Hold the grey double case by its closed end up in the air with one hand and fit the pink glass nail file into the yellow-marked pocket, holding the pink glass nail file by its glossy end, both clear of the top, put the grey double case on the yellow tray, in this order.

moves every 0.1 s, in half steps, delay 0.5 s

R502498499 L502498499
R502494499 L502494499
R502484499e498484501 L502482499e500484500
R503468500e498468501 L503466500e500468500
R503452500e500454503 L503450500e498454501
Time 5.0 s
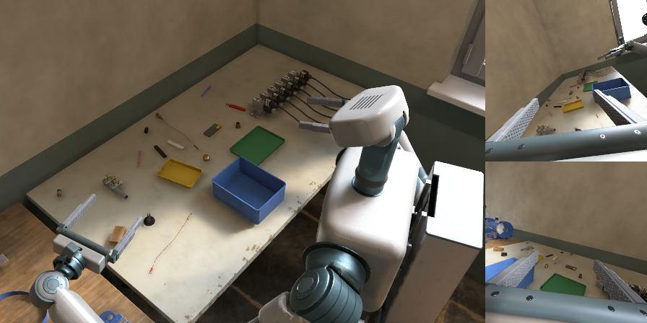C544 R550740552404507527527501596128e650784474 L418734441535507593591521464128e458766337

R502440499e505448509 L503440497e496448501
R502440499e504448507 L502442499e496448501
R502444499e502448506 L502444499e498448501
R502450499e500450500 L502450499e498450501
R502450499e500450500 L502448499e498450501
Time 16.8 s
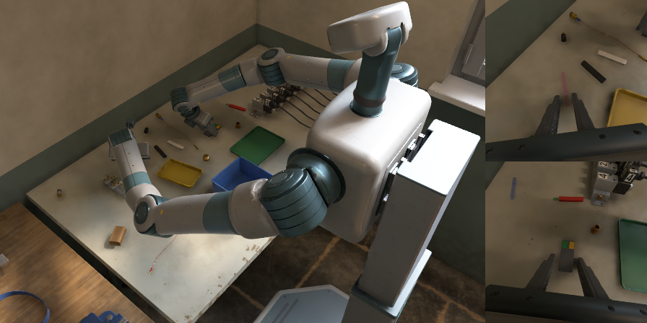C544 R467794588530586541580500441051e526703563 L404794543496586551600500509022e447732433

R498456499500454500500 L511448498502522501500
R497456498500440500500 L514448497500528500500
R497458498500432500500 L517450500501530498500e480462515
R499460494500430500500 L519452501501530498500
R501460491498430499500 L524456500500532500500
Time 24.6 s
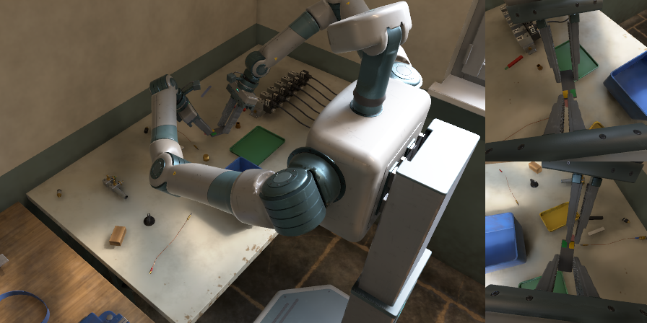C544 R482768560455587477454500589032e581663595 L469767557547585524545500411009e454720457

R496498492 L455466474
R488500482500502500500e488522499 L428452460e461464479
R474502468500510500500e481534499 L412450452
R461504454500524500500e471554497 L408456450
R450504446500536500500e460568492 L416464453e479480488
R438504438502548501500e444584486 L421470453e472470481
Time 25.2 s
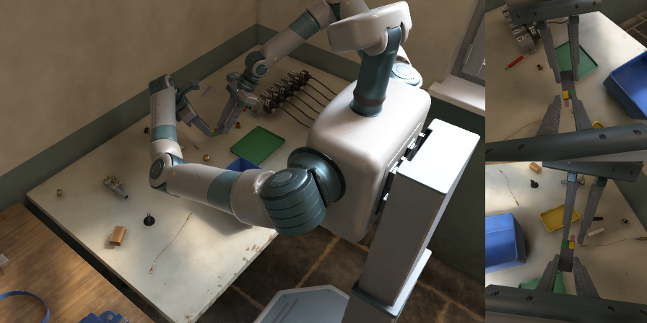C544 R481767560455586477454500589032e581664595 L468766556547585524545500411024e454719457

R429504430501556503500 L421470456
R420504422501562503500 L432476461
R417506419501562503500 L453484470
R421516420501564503500e368566434 L475490483
R430532426501562503500e372570422 L491494492
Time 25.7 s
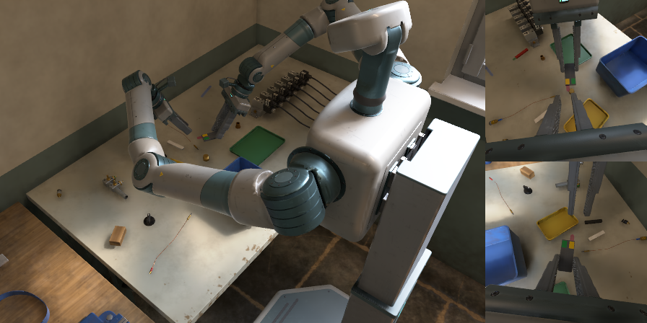C544 R475769553453587482465501594032e576672595 L450756547547585524546500411024e445713451

R444556440501558503500e388574419
R460576456502550501500
R479574474502534501500
R492556487
R501530498
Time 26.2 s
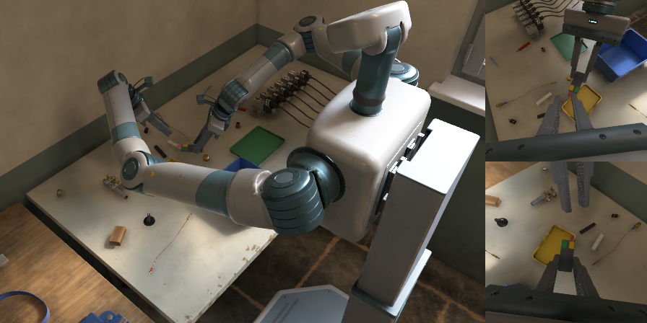C544 R457771537450587505511500599032e554689586 L436752540547585524545500411024e440707447

R503512499
hold
hold
hold
hold
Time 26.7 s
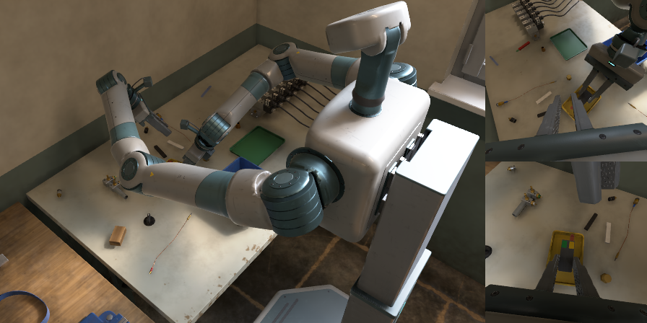C544 R448785527454586522543500590032e536704571 L436752540547585524545500411024e440707447

hold
R502498501 L503498499
L504498501
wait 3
R505520496
R507538493
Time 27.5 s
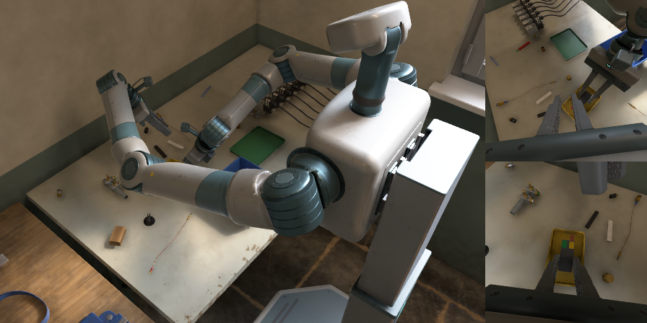C544 R448787528454586522543500590032e537705571 L436752540547585524545500411024e440707447

R507538493
R503518495
R501506498
hold
hold
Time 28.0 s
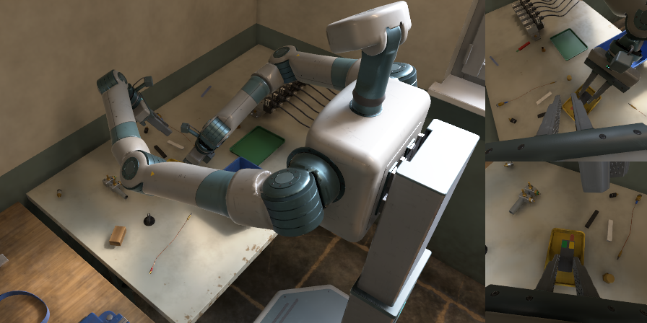C544 R448789528454586522543500590032e537706571 L436752540547585524545500411024e440707447

R501498498500500500510
hold
hold
hold
R503494499
R506480499
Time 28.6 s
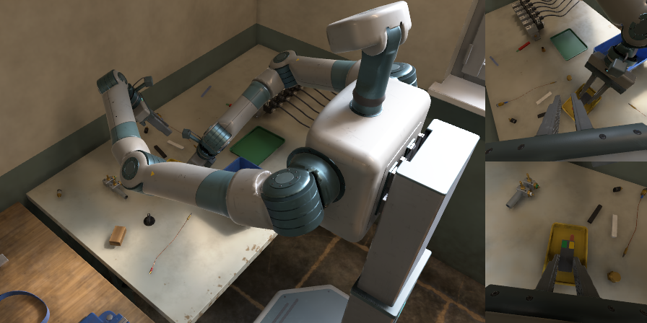C544 R449793527454586522543500590032e537709569 L437752540547585524545500411024e440707447

R511458495e498474511
R522428489e499460516
R534404482e501446523
R541400479e504448522
R542412480e505452521
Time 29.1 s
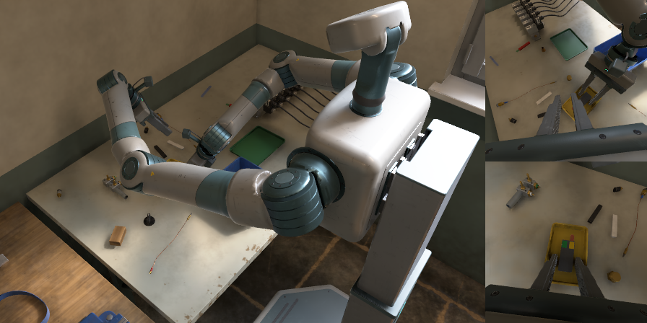C544 R449793527454586522543500590042e537709569 L436752540547585524545500411024e440707447

R534436482
R523456487
R513478492
R507490497
hold
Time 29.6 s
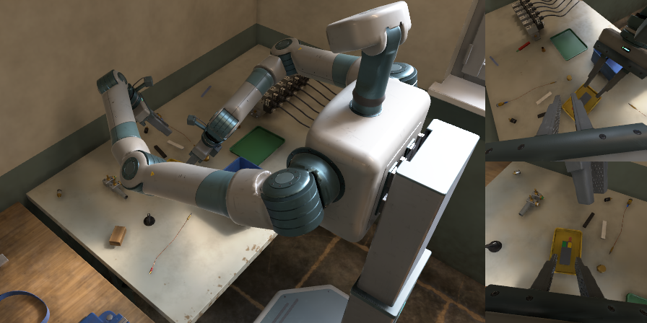C544 R455775524453586522543500590042e538700574 L437752540547585524545500411024e440707447

hold
hold
hold
hold
hold
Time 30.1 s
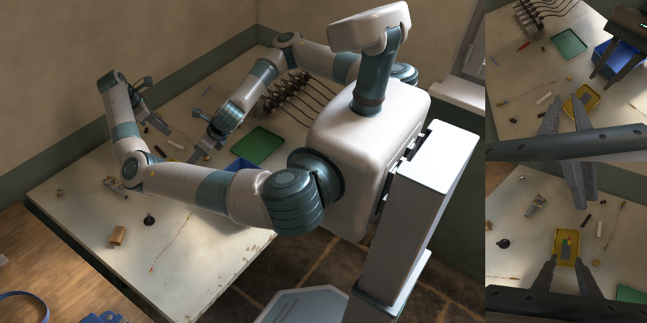C544 R459768522454586522543500590042e538695575 L436752540547585524545500411024e440707447

hold
hold
hold
hold
hold
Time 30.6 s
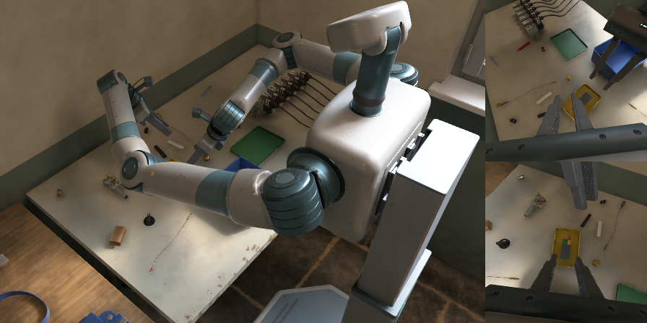C544 R459768522454586522543500590042e538696575 L436752540547585524545500411024e440707447

hold
hold
hold
hold
hold
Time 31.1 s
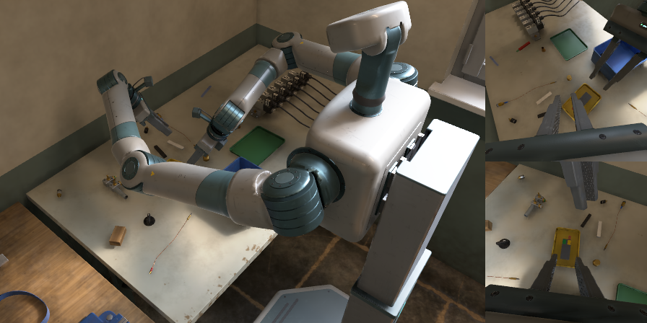C544 R459768522454586522543500590042e538696575 L436752540547585524545500411024e440707447

done
